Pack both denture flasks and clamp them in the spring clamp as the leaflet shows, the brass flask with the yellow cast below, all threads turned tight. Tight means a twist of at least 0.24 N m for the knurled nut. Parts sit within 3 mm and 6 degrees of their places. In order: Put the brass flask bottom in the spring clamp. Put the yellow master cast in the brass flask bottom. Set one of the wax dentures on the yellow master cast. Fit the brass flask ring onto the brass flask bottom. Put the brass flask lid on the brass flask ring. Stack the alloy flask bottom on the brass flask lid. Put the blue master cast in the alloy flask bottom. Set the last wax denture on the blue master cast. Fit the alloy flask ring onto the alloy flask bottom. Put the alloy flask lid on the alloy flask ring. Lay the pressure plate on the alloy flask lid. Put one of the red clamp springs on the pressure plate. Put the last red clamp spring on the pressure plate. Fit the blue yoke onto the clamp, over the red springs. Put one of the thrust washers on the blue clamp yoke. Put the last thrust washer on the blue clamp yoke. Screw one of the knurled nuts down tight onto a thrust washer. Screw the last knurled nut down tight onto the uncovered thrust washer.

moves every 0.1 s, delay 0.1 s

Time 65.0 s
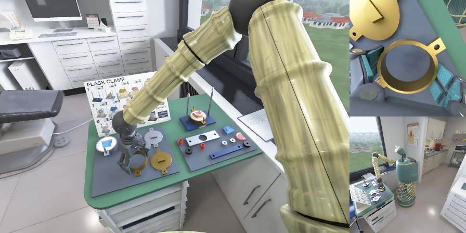C540 R458644355500600501441501419098e550505349 E495540

R529464530500499500500
R530466531e544495494
R531468532500499500500
R533470533500498500500
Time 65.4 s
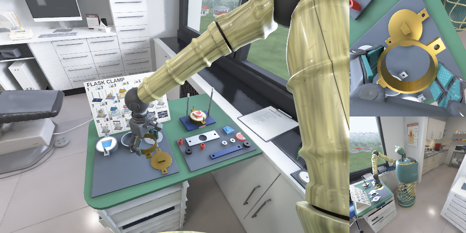C540 R471629368499600501442500418098e570502346 E495540

R533472534
R533472535500499499500e534501493
R533473535500499499500e533504494
R534474535e530503493
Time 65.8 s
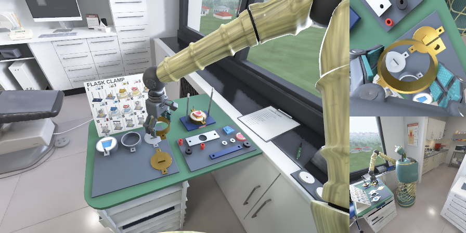C540 R486617383500600500444500417098e586502342 E495540

R534475535501499500500e527503493
R534476535501498500500e525504493
R534477535e521505494
R534478536500499499500e518505496
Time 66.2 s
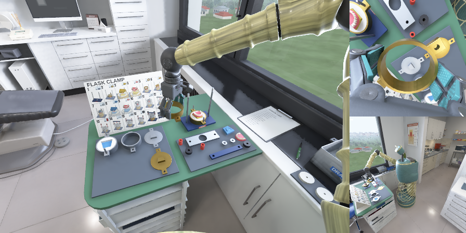C540 R502606399499600500446500416098e597504339 E495540

R535479536e516506497
R535481536501499500500
R535483537501499500500
R536484538500499499500
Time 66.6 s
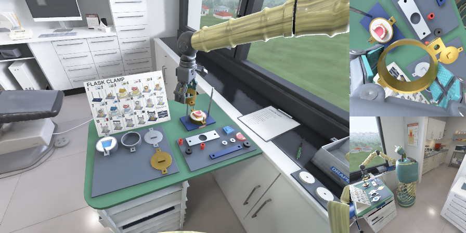C540 R517598415499600500447500415098e604507338 E495540

R536489537500499499500e509511504
R533495535e508514505
R525506526
R516516516
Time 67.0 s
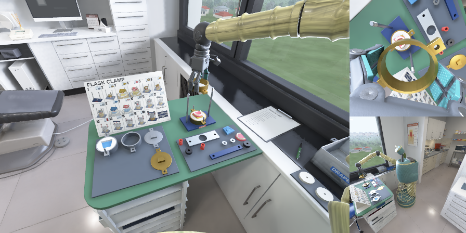C540 R532595430499600499448499414098e607513340 E495540

R506529508
R501540502e500516510
R499548500e501520511
R499551499e500521511
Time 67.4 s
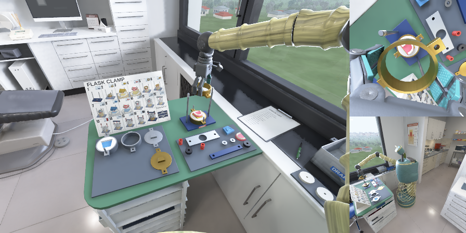C540 R536610434500600500448500414098e607520345 E495540

R499549499e498520511
R499543499e498519510
R499531499
R499518499
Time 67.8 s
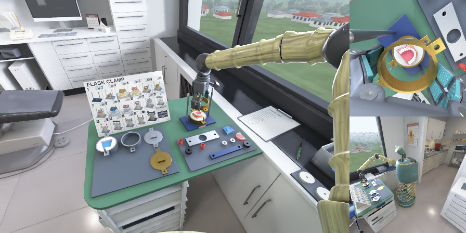C540 R536632434500600500448500414098e606528349 E495540

R499506499
hold
hold
hold
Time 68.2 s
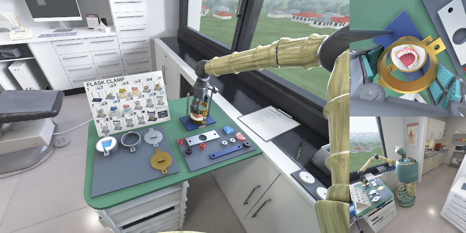C540 R535635434500600500448500414098e606529349 E495540

R499499499
R499500499
R499501499
R499502499
R499502499
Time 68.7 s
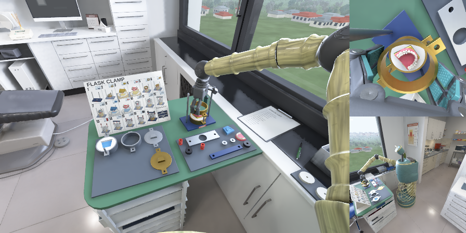C540 R535637433500600500448500414098e605529350 E495540

R499503499
R499503499
R500504500
R500503500
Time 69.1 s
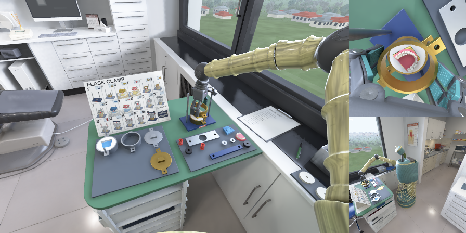C540 R535639433500600500448500414098e605530350 E495540

R499503499
R499503499
R499503500
R500503500
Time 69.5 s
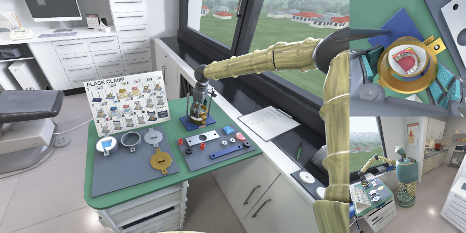C540 R535641433500600500448500414098e605531351 E495540

R500504499
R499504499
R499503500
R499503500
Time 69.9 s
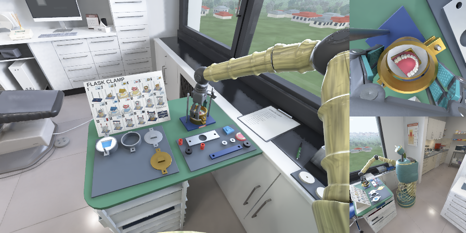C540 R535644433500600500448500414098e604532351 E495540

R500504499e503506501
R500503499e503506501
R500502500e500502501
R499501500
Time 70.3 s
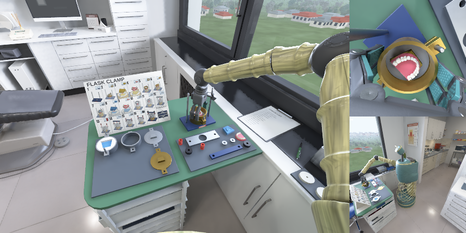C540 R535646433500600500448500414098e605534352 E495540

R499500499
R500499499
hold
hold
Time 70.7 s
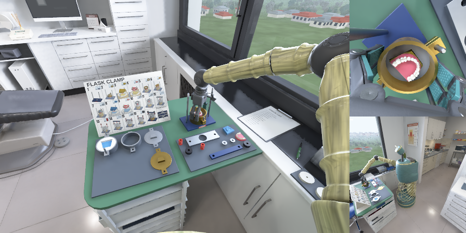C540 R535647433500600500448500414098e605534352 E495540

R499500500500500500510
R499500500500500500509
hold
hold
hold
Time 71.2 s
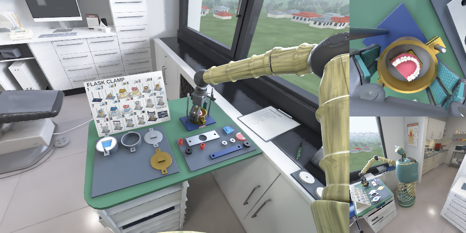C540 R535647434500600500448500414107e604534352 E495540

hold
R500493499
R500484500
R500470500
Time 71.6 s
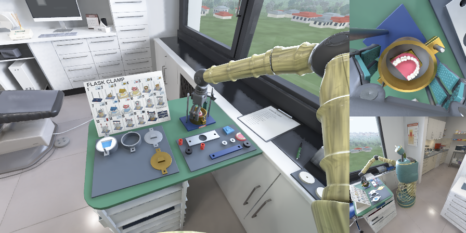C540 R535643433500600500448500414107e605533351 E495540

R500459499e505483491
R500451499e506481489
R500449500e504479488
R499447501e502478488
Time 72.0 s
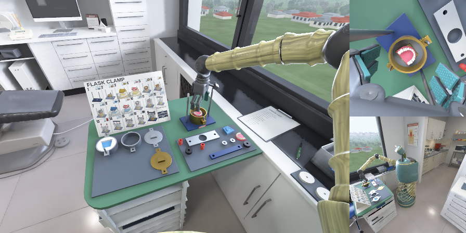C540 R535623433500600501448500414107e607524346 E495540

R499447500e501479489
R499450498e501480489
R497456495500499500500e500482490
R490468486500497500500e500484490
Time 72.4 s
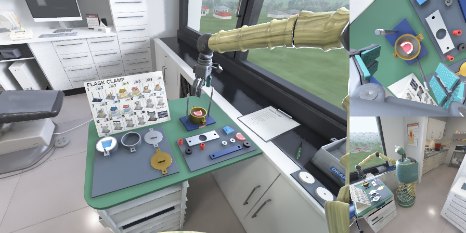C540 R535601432499600501449500414107e608515341 E495540

R482480476499496499500e499486491
R475494467499493499500e499489494
R469505461500489500500e500492495
R469513459500487500500e499496498
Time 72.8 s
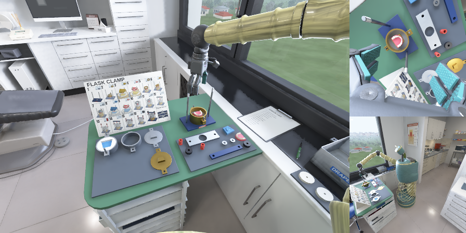C540 R524598419500600501459501409107e608510338 E495540

R470517460499485500500
R470520461499484500500
R471523461500485501500
R471524462500485501500e493504506
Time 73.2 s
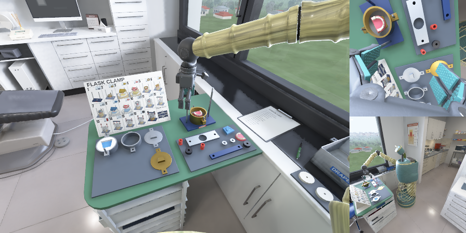C540 R511606401500600501481501402107e605508339 E495540

R472525462499485500500e490507509
R472526463499485500500e487506510
R472527464499485500500e485506511
R472527464500485501500e482506512
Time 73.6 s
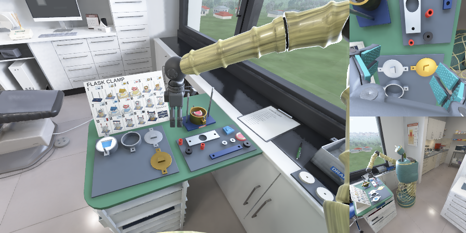C540 R499618385501600501504501400107e599511343 E495540

R473529464500485501500e480506512
R474530465500487500500e477508513
R475530466499489500500e475510514
R477530469499491501500e475511514
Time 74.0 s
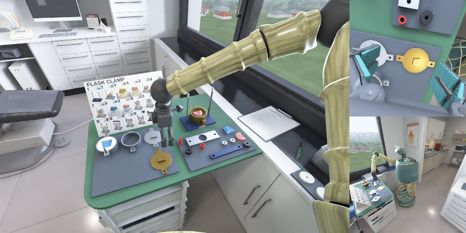C540 R487631369501600501525501403107e588514349 E495540

R480528473500494501500e475509512
R487522482e481506508
R493514490e489505505
R497507496e496505503
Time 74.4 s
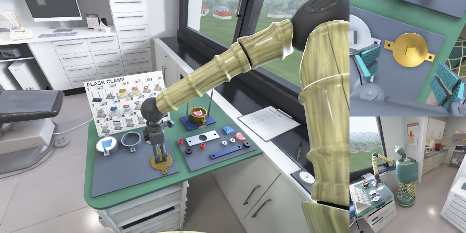C540 R481641361500600501530501405107e580517353 E495540

hold
hold
hold
R500505500500499500460
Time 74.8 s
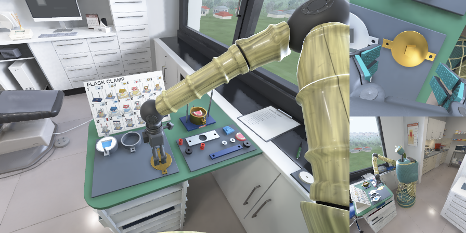C540 R480642361500600501530501405107e580517353 E495540

R500513499499499500460
R500521499499500500460
R500525500500500500460e491513508
R500521499500500500469e493512507
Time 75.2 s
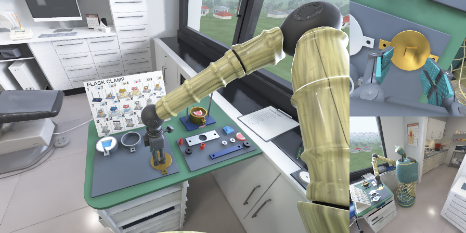C540 R481650361500600500531500405053e577522356 E495540

R499512499500500500500e496507504
R500505500e498503502
Re500501501
R500500500
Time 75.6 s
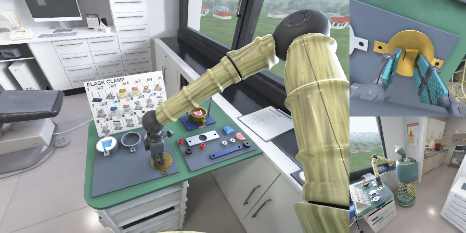C540 R480654360500600500531500405037e576524357 E495540

hold
R500500499500500500463
hold
hold
hold
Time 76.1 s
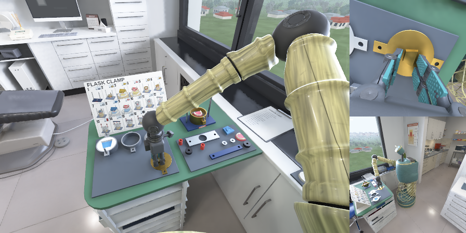C540 R480654360500600500531500405023e576524357 E495540

hold
hold
R500493500
R500486501
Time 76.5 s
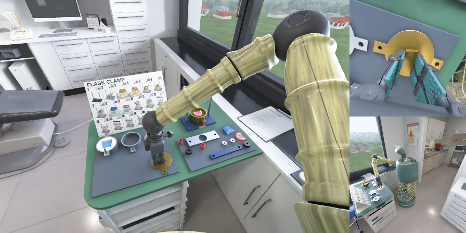C540 R481653360500600500531500405022e576523356 E495540

R502476504e510489492
R505466507e516486489
R511460515e523485487
R516459522e527486486
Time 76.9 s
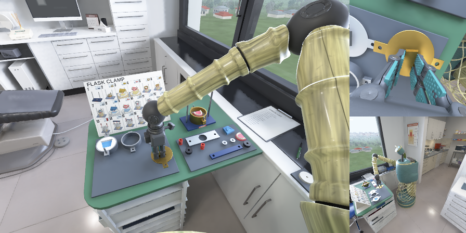C540 R484638365500600500531500405022e583517352 E495540

R518459526500499500500e528488485
R519460528e526491486
R520461529500499499500e524493487
R521463530501498499500e522493487
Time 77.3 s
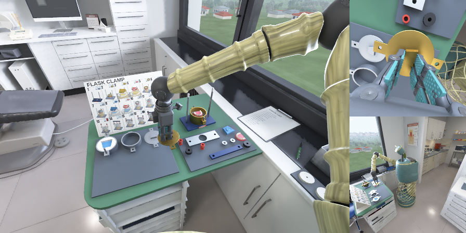C540 R493620378500600500532500405022e596513346 E495540

R521463531e520494488
R522464530500499500500
R522465531500499500500
R523466533501499499500
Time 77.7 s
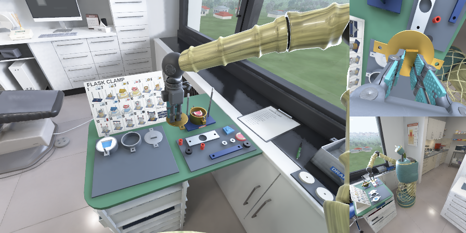C540 R502607390499600500534500406022e605511341 E495540

R523467534501498499500e511499493
R523468534e510501495
R525470535500499500500e508501497
R525473536e505501498
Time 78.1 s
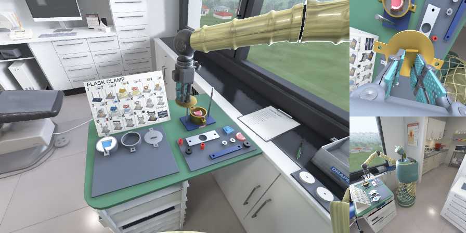C540 R513593405499600500536500407022e610511338 E495540

R526478538501499499500e503503500
R527482539501498499500
R527492538
R526505536
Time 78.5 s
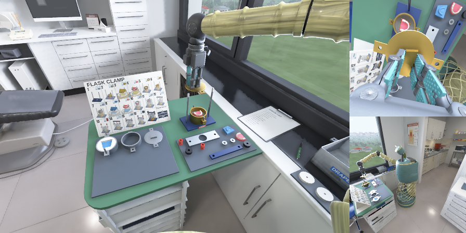C540 R525586422499600500538500408022e610514339 E495540

R520522529501499499500e500517510
R514534522e501521511
R508544512e501521511
R503549504e501520510
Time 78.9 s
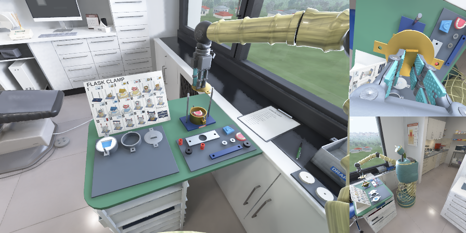C540 R532600432500600500539500408022e611522344 E495540

R500551500e501520509
R499551499500500500500
R499548499
R498541499
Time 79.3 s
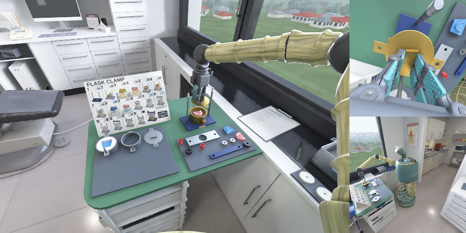C540 R532623432500600500539500408022e610531348 E495540

R498529498e500514506
R499517498
R500506499
hold
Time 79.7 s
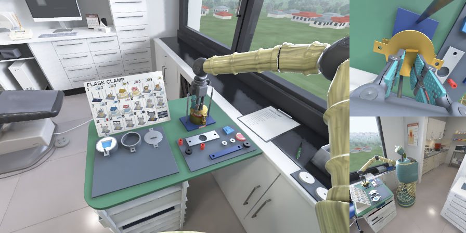C540 R532632432500600500539500408022e610535350 E495540

hold
hold
hold
R499500499
R499501499
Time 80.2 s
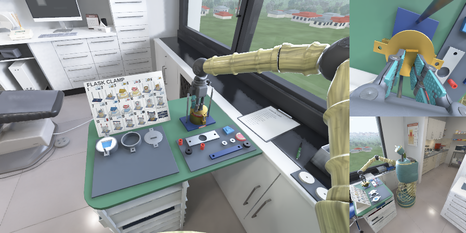C540 R532632432500600500539500408022e610535350 E495540

R499502499500500501500
R499502499
R499503499
R499503500
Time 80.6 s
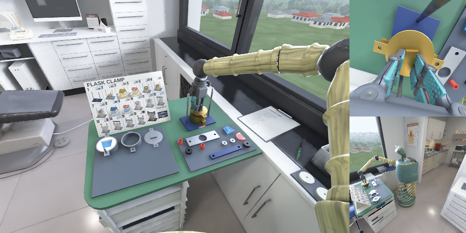C540 R532634432499600500539500408022e610536350 E495540

R499503500
R500502499
R500502499
R499502500
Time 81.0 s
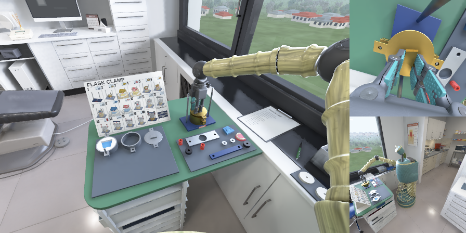C540 R532636432499600500539500408022e610537351 E495540

R499501500
hold
R500499499
hold
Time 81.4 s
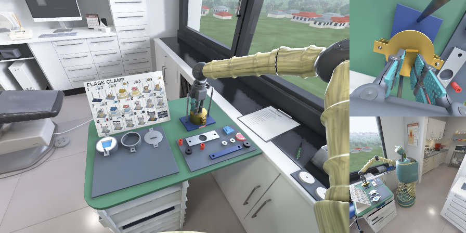C540 R532637432499600500539500408022e610537351 E495540

hold
R499500500500500500526
hold
hold
hold
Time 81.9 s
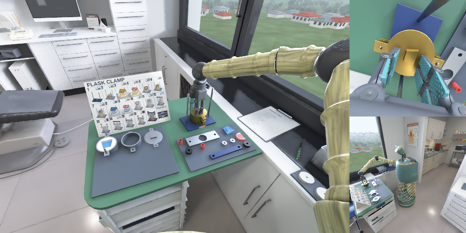C540 R532637432499600500539500408048e610537351 E495540

R500500499
hold
hold
hold
R500493500500500500540
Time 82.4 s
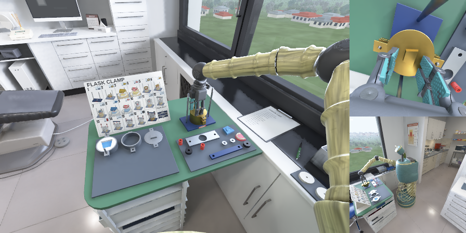C540 R532637432499600500539500408049e610537351 E495540

R500485500500500500540
R500474500500500500540e503491495
R499469499500500500540e503489494
R494472497500500500540e499488496
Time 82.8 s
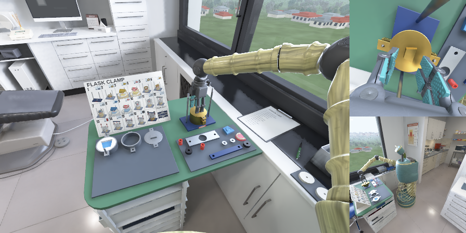C540 R532629432499600500539500408060e611533349 E495540

R486479494500499500540e494489499
R472486488500498500500e487490502
R460490483500497499500e481491505
R453494480500494499500e476492508
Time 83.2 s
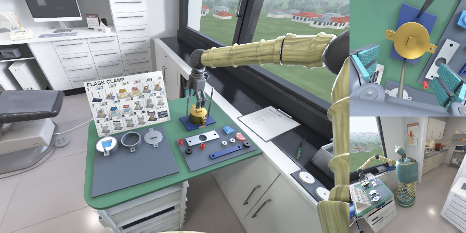C540 R523620428499600500541501409112e606528349 E495540

R451498479500491500500e474494509
R451500478500489500500e473496509
R451501479500489500500e472498509
R451502479500488501500e471499510
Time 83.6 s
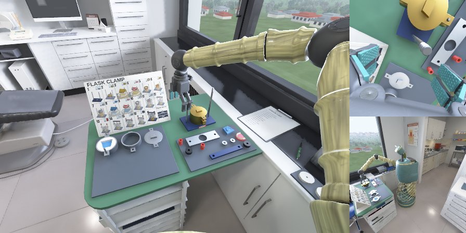C540 R502619419500600500553500415112e593526353 E495540

R451504478500488501500e470500510
R451504479500488500500e468501509
R451505479500487500500e466503509
R451506479500488500500e466503508
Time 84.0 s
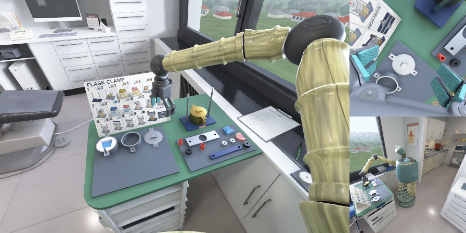C540 R480621410500600500568500427112e579526357 E495540

R451506478500488500500e464504508
R452507479500488500500e464505507
R451508479500488501500e463506506
R452510479500488501500e462508505
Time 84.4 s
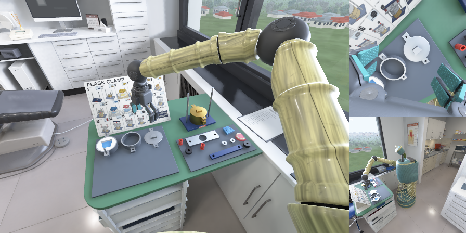C540 R458624400500600500581500441112e562529361 E495540

R453511479500488500500e461511505
R453511479500488500500
R453513479500488501500
R453516480500490501500e460514501
